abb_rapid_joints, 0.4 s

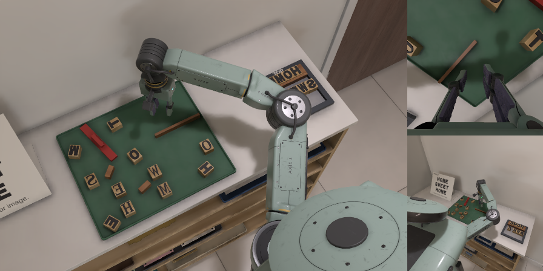R joints 50 105 -79 87 -74 101 -85, 764 -42 71, -1 0 -100, 82 57 -1, 34. Torso joints 568. Base. Camera 147 267 1226, 36 -27 -89, -61 -79 -1
MoveAbsJ [49.8,105.5,-79.5,86.7,-74.3,101.4,-84.6], vmax, fine, tool0;
g_MoveTo 34.1;
Set_torso [568.1];
Set_base [0.0,0.0,0.0];

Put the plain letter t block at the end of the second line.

MoveAbsJ [34.2,104.0,-80.8,75.1,-78.5,102.3,-118.0], vmax, fine, tool0;
Set_base [-0.2,-0.1,0.0];
